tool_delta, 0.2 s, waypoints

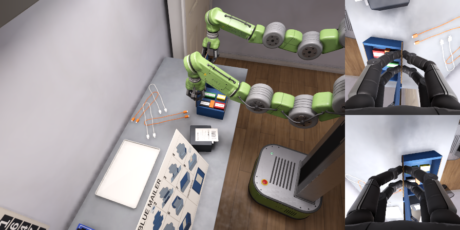R 141 844 1036, -8 98 -16, 89 0 -45, 0, tips 18 -5 145, 18 8 145, -18 7 146, -18 -5 146. L 48 845 770, 4 99 16, -97 0 22, 0, tips 19 4 146, 18 -8 146, -18 -8 145, -18 5 145. Base. Camera 1036, -7 79 61, 100 9 0

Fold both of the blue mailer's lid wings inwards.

R499510500505500529500t500526483i500463473m500462471r500539471 L499491499496499471501t500472482i500539473m500537474r500465474 B500500500
